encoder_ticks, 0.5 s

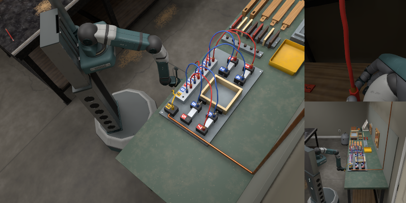R joints 13 106 76 -61 63, 590 -81 564, 64 41 -65, 53 -85 -1, 3, tips 18 32 107, 18 56 109, 6 43 71. Torso joints 694. Base. Camera 326 -1014 2100, -3 50 -87, 96 -22 -16
2192,3260,2912,1357,2764,3,18,32,107,18,56,109,6,43,71,694,0,0,2048

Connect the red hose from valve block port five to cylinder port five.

2175,3110,3117,1331,2746,0,20,54,93,24,32,91,6,43,66,694,0,0,2048
